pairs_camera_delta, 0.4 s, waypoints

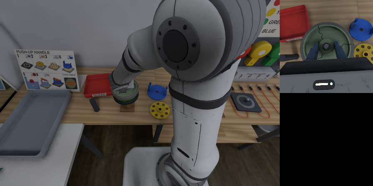R -87 -41 710, -1 4 100, 100 -2 2, 43. Base. Camera 742, 0 -63 -78

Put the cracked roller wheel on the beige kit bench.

position x=+5 y=-53 z=-47 rotation rx=+0.3 ry=+0.6 rz=+0.8 grip=-10 | base forward=+0 left=+0 turn_left=+0.0
